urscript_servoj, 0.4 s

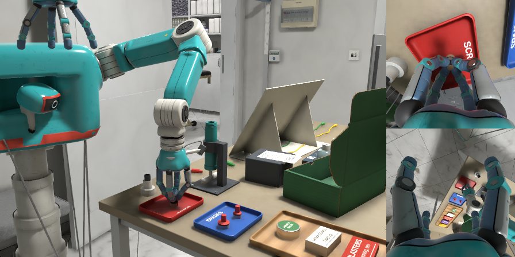R joints 134 25 -90 61 134 -98 -25, 418 27 410, 0 0 -100, 0 100 0, 126, tips 0 -73 123, 72 0 123, 0 72 123, -72 0 123. L joints 99 53 -118 96 -75 52 98, 481 260 33, 0 1 -100, 70 71 1, 8, tips 0 11 123, 11 0 123, 0 -10 123, -10 0 123. Torso joints 413. Camera 1216 -155 410, -82 53 -23, 54 84 0
servoj([2.3311, 0.4281, -1.5625, 1.0703, 2.3319, -1.7096, -0.4446]) # right
rq_move(0) # right
set_thumb([0.000, -0.073, 0.123]) # right
set_index([0.072, 0.000, 0.123]) # right
set_middle([0.000, 0.072, 0.123]) # right
set_ring([-0.072, 0.000, 0.123]) # right
servoj([1.7316, 0.9323, -2.0588, 1.6761, -1.3152, 0.9102, 1.7050]) # left
rq_move(239) # left
set_thumb([0.000, 0.011, 0.123]) # left
set_index([0.011, 0.000, 0.123]) # left
set_middle([0.000, -0.010, 0.123]) # left
set_ring([-0.010, 0.000, 0.123]) # left
set_torso([0.413])

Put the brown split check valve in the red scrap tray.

servoj([2.3312, 0.4286, -1.5625, 1.0712, 2.3320, -1.7094, -0.4444]) # right
servoj([1.7613, 0.9463, -2.0558, 1.6890, -1.3026, 0.9361, 1.7415]) # left
rq_move(216) # left
set_thumb([0.000, 0.018, 0.123]) # left
set_index([0.018, 0.000, 0.123]) # left
set_middle([0.000, -0.018, 0.124]) # left
set_ring([-0.017, 0.000, 0.124]) # left
